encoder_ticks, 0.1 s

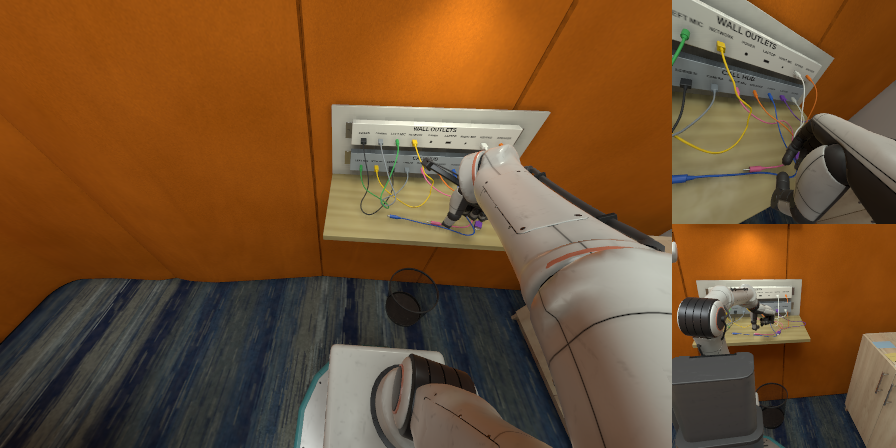R joints 15 -24 131 -36 43 36, 485 -146 949, 11 3 -99, 71 -70 6, 4, tips 24 49 155, 25 86 157, 9 62 105, -14 57 94, -31 56 85. Torso joints 353. Base. Camera 18 161 1418, 67 4 -74, 7 -100 0
2217,1777,3540,1641,2536,2455,4,24,49,155,25,86,157,9,62,105,-14,57,94,-31,56,85,353,0,0,2048

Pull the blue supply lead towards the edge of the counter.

2189,1780,3569,1669,2504,2414,3,24,49,155,25,84,157,9,62,105,-14,58,93,-30,56,85,353,0,0,2048
